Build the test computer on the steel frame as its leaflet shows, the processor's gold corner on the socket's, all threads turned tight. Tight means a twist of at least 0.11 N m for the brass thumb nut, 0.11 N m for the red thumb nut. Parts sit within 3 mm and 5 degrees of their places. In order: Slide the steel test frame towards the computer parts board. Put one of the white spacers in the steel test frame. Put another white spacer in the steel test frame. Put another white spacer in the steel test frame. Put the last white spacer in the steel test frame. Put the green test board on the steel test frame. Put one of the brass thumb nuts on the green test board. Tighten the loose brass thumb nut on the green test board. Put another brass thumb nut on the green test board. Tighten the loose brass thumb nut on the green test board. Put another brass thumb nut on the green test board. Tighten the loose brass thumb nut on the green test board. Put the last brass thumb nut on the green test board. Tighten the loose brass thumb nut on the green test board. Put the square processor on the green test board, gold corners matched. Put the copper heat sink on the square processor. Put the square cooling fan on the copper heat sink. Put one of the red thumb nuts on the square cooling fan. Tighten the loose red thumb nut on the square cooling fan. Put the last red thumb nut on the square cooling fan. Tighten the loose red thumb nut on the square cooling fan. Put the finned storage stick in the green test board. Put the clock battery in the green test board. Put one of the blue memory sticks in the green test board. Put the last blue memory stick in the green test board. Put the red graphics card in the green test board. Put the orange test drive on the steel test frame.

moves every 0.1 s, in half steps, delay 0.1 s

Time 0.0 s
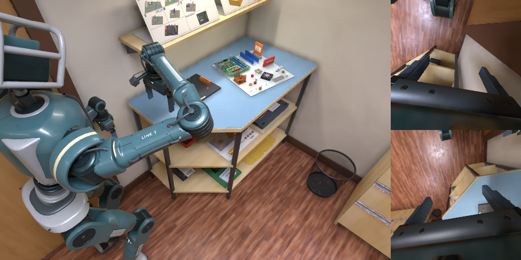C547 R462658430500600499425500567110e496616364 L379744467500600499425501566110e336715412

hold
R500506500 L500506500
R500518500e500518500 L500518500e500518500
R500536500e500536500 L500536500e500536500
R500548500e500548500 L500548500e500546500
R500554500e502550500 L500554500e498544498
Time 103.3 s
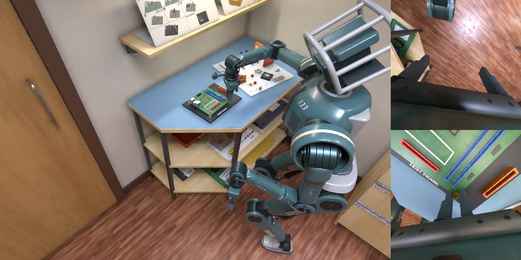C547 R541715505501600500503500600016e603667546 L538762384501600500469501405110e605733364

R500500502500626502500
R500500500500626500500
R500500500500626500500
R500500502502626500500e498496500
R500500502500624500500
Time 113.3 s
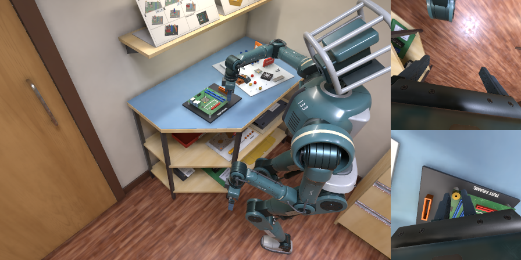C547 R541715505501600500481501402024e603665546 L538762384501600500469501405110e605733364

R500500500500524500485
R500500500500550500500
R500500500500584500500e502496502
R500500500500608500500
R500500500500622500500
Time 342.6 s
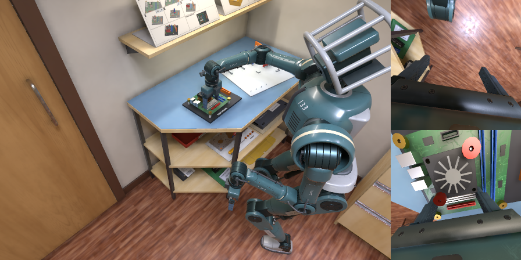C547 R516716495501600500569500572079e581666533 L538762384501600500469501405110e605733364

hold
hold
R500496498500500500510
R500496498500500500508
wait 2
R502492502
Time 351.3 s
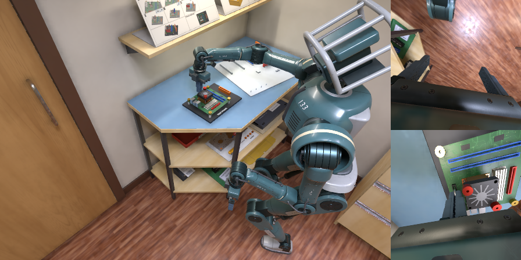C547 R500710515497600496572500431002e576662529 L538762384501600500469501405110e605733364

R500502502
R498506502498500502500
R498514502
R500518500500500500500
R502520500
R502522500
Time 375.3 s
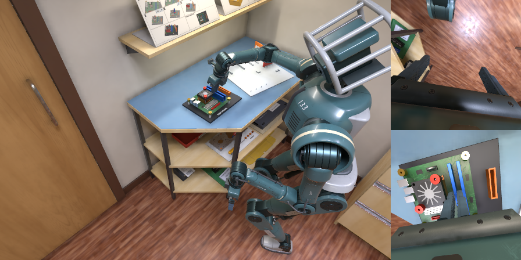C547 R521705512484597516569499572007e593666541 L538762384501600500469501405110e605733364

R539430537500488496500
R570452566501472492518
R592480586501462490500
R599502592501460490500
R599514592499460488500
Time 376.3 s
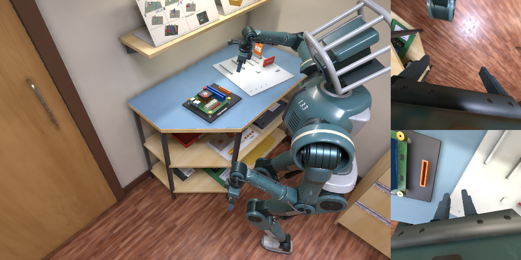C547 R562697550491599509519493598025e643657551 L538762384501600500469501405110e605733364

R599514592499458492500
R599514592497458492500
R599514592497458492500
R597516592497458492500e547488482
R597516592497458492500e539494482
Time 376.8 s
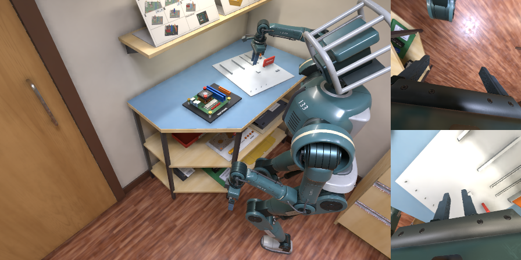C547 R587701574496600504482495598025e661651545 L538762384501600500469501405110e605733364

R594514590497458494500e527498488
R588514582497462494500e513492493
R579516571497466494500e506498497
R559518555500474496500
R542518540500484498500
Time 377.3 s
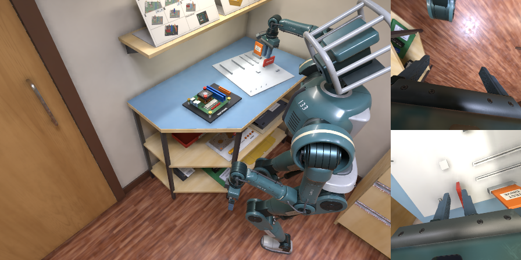C547 R610705595500600500451500587025e665651543 L538762384501600500469501405110e605733364

R524512522
hold
hold
R498500500
hold
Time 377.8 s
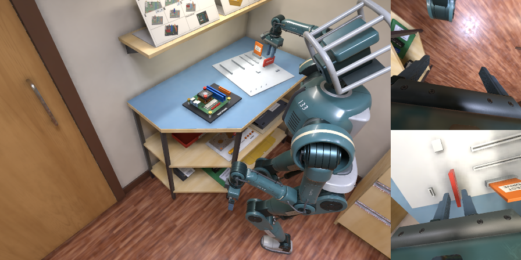C547 R614706599500600500447500585025e665651543 L538762384501600500469501405110e605733364

R498510500
R498522500
R498532500
R500534500
R500530500
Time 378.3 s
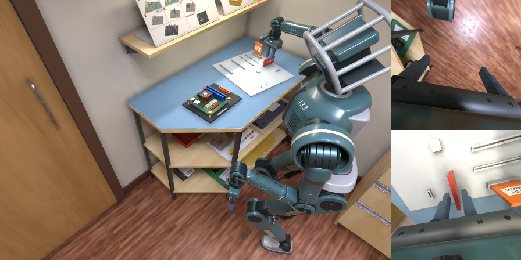C547 R614711599500600500447500585025e664651544 L538762384501600500469501405110e605733364

R500522500
R500512500
hold
hold
R500500500500500500474
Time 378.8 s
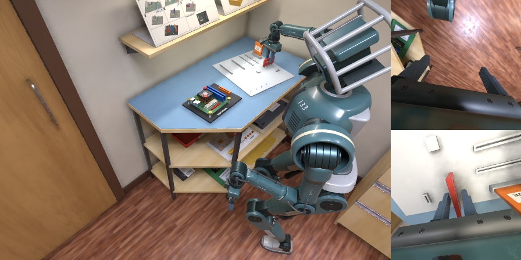C547 R614715599500600500447500585025e664651544 L538762384501600500469501405110e605733364

hold
hold
hold
hold
hold
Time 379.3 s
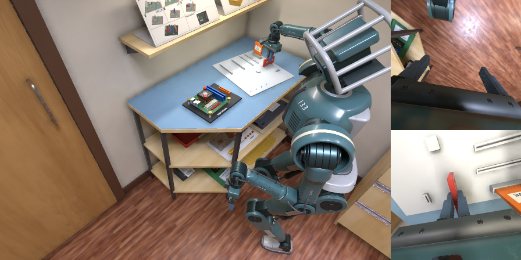C547 R614715599500600499447501585009e664651544 L538762384501600500469501405110e605733364

R500480500
R496458496
R484438483502498500500
R471432464
R448440438500496500500
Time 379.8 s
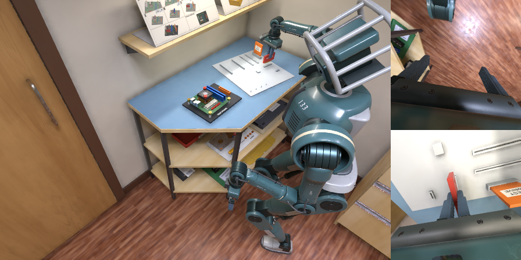C547 R612706597500600500446500584009e665650543 L538762384501600500469500405110e605733364

R430454416498494500500
R419470403498494500500
R415480401498494500500
R414484397498492500500
R412484397500492500500
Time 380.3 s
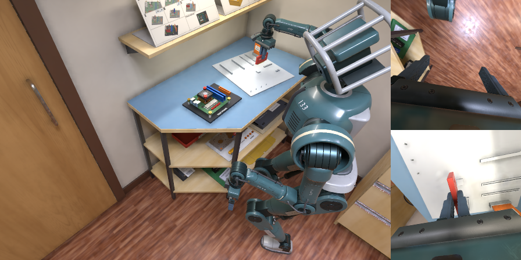C547 R593697574500600500442500582009e662651544 L538762384501600500469500405110e605733364

R415484399500494500500
R415484399498494500500
R415484399498494500500
R415482399498494500500e403522519
R415482399500494500500e395514514
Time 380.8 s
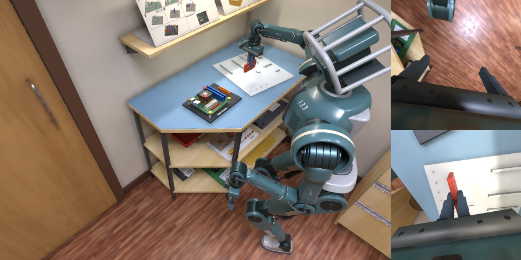C547 R571692548501600500437500578009e646656550 L538762384501600500469500405110e605733364

R415484399500492500500
R415484399500492500500
R415484399498494500500e386488488
R415482399498494500500e394460479 Le502496500
R415482399498494502500e399444471
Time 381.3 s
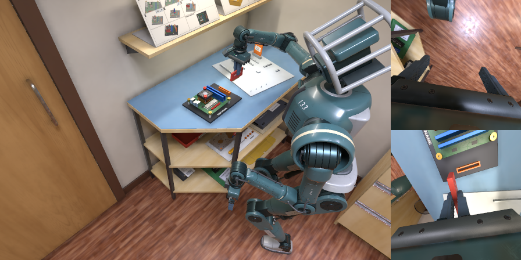C547 R548688522501600500433501574009e616658550 L538762384501600500469500405110e605733364

R415484399500494502500e394454459
R415488401500494502500e395472451
R419508403500492500500e403490447
R428534414
R451562442500496500500
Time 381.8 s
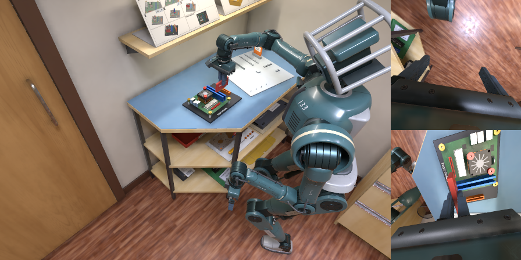C547 R525688494501600501428501570009e585649537 L538762384501600500469500405110e605733364

R476580474
R494576497
R500558502
R500530502
hold
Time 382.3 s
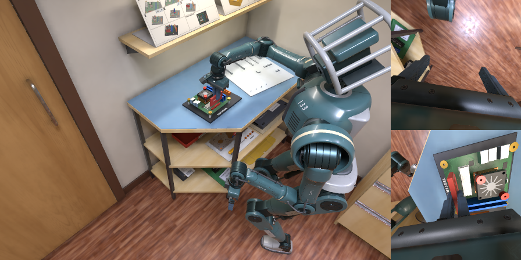C547 R522704491501600500428500569009e582656535 L538762384501600500469501405110e605733364

R500500500
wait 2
R502502500498500500500
R502504502
R500512502
R500518500
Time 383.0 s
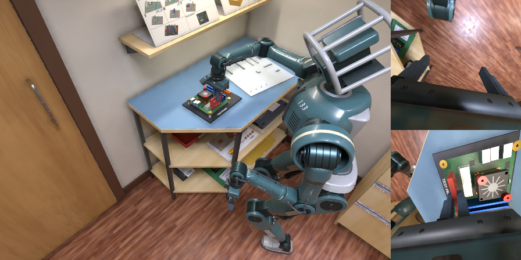C547 R522705491501600499428501569009e583657536 L538762384501600500469501405110e605733364

R500522500
R500520500
R500524500
R500532500
R500538500
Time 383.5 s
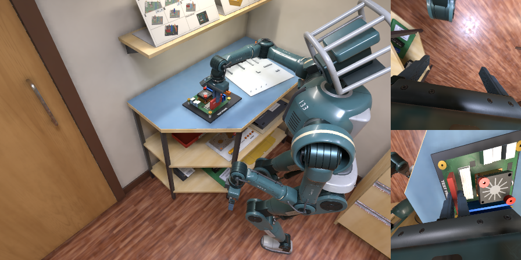C547 R522708491500600500428500569009e583658536 L538762384500600500469501405110e605733364

R500544500
hold
R502534500
R502518500
R502500500
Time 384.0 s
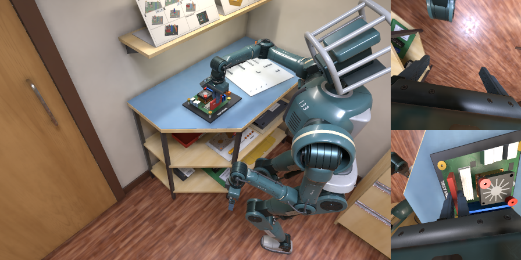C547 R522708491500600500428500569009e583659535 L538762384500600500469501405110e605733364

R502496500
hold
R500496500500500500500
hold
R502496500500500500510
R502496500500500500509
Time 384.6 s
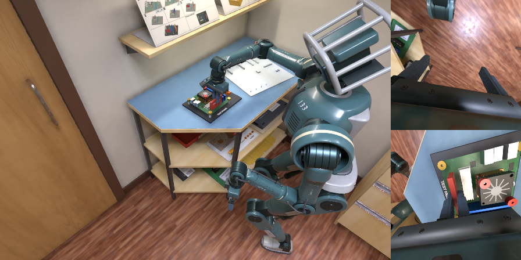C547 R522708491500600499428501569009e583659536 L538762384501600500469501405110e605733364

R500498500
hold
R500498500
R500482500
R500460500
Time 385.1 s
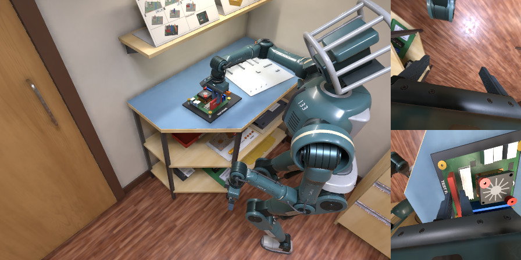C547 R522707491500600499428501569018e583658536 L538762384501600500469501405110e605733364

R500436502
R507422507500502500500
R521422536500512500500
R540434569502524500506
R555460595502534502500
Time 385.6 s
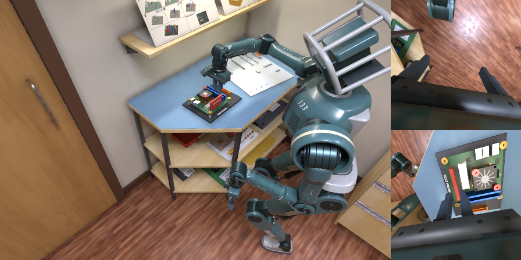C547 R525690496500600500432500573018e588651539 L538762384501600500469501405110e605733364

R562486605504540504500
R564502611504542504500e598502545
R564508613504544502500e600502537
R564508613502544504500
R564508613502544504500
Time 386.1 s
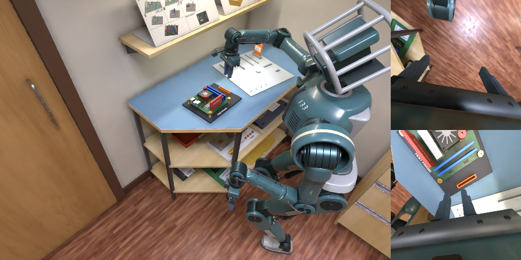C547 R541688524498600503463496593024e613651550 L538762384501600500469501405110e605733364

R564506611504542504500
R564508611504542504500
R564508611503544506500
R564508613503544506500
R564506611503542506500
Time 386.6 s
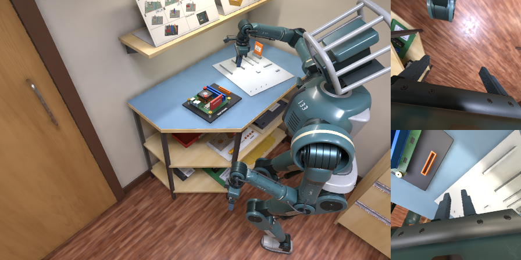C547 R556689550495600507497493600024e632654552 L538762384501600500469501405110e605733364

R564506611503542506500
R564508611503542506500
R564508613503544506500
R562508611501544508500
R564506611501544508500
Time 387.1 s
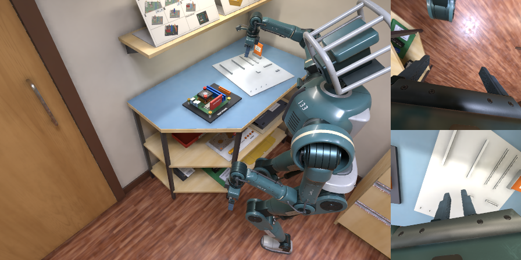C547 R574691582493599511539493592024e648655550 L538762384501600500469501405110e605733364

R564506611503542508500
R564506611503542508500
R562508609501542508500
R558508605501540508500
R551508596501536508500
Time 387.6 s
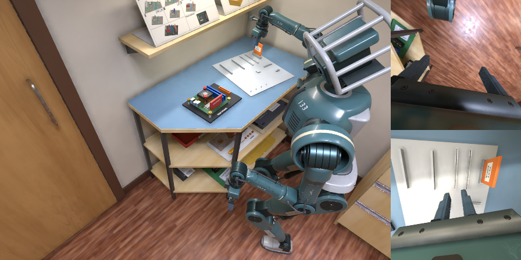C547 R591693610490599514571497570024e647655550 L538762384501600500469501405110e605733364

R544510582501530508500
R534512561503520506500e464494505
R522514542502512502500e472494505
R510508521e482496502
R501504508e492498501
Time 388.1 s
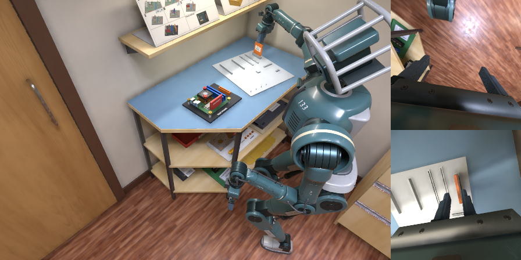C547 R601696627489598516584501554024e639654551 L538762384501600500469501405110e605733364

hold
hold
R498514500
R498528502
R498538502
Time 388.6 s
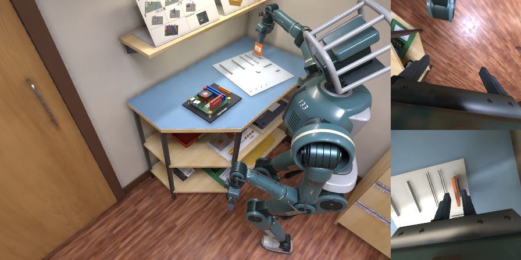C547 R601698628489598517584500554024e639655551 L538762384501600500469501405110e605733364

R498540502
R500534500
R500522500
R500510500
hold
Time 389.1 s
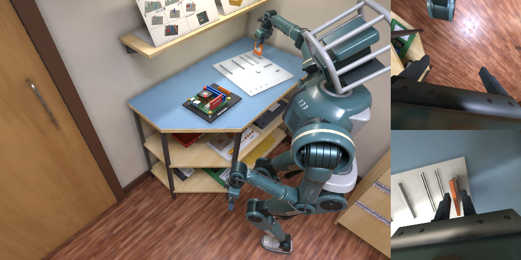C547 R601706628489598517584500554024e639656551 L538762384501600500469501405110e605733364

hold
R500500500500500500476
hold
hold
hold
hold
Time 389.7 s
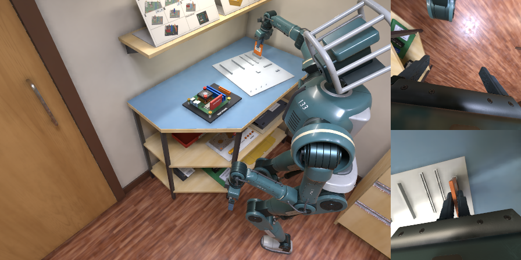C547 R601706628489598517584500554006e639656551 L538762384501600500469501405110e605733364

hold
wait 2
R500482500
R500460498
R498436496
R493426489
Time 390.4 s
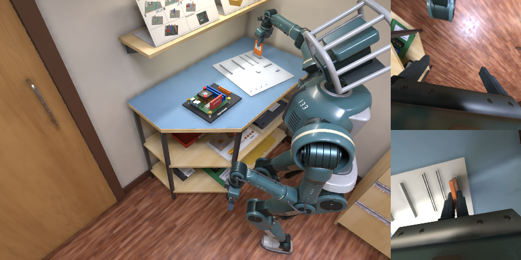C547 R601701628489598517584500554006e639655551 L538762384501600500469501405110e605733364

R472442460500498500500
R451468428500496500500
R439488405500494500500
R434498393498492500500
R434504388498492500500
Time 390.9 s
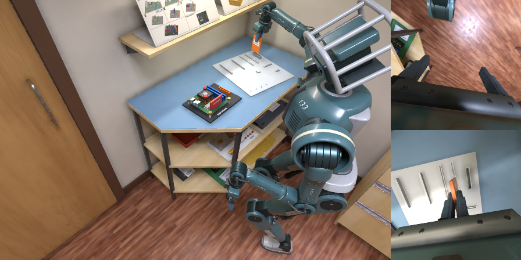C547 R590690613489598518582499557006e648654550 L538762384501600500469500405110e605733364

R434504388498492500500
R434502388498492500500
R433502386498492500500
R433504386498492500500
R434504388498492500500
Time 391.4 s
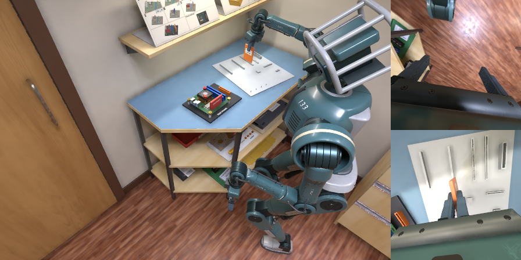C547 R574691584488598517578499562006e649654549 L538762384501600500469500405110e605733364

R432504388498492500500
R432506390498492500500e451498508 Le500502500
R430508392498492500500e442494505
R428508396500494500500
R428514396500494500500
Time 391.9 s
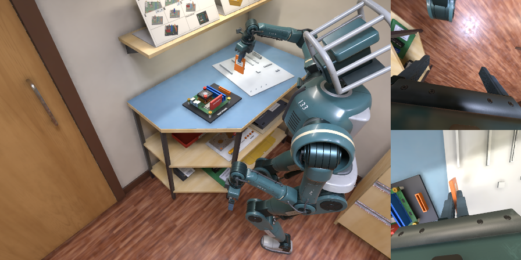C547 R558692558487598515574500567006e639654551 L538762384501600500469500405110e605733364

R429516400500492500500
R436514413498492500500
R445514427498494500500
R459512443
R470510459500498500500
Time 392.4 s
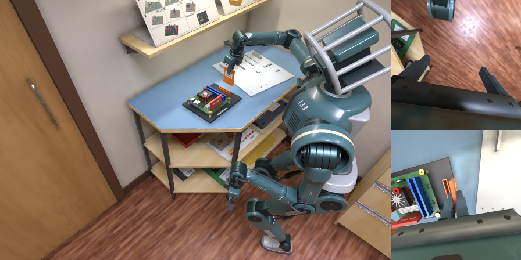C547 R541696534486598514570500571006e619654551 L538762384501600500469500405110e605733364

R484506479
R493502495
hold
hold
R500502500
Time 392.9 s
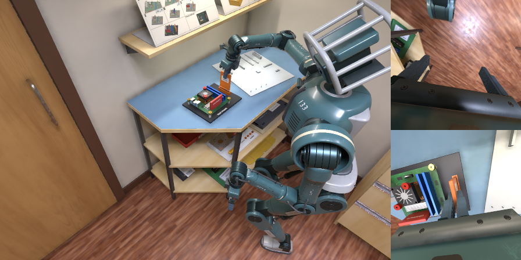C547 R537697529486598514570500572006e613655550 L538762384501600500469501405110e605733364

R500504500500500502500
R500512500
R500516500
R500520500
R500518502
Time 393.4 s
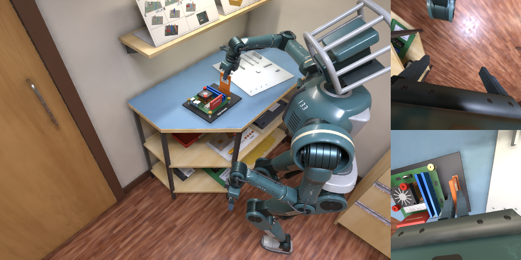C547 R537700529485598514570500572006e614656550 L538762384501600500469501405110e605733364

R500520500
R500520500e502500502
R500520500e500500500
R500518500
R500518500
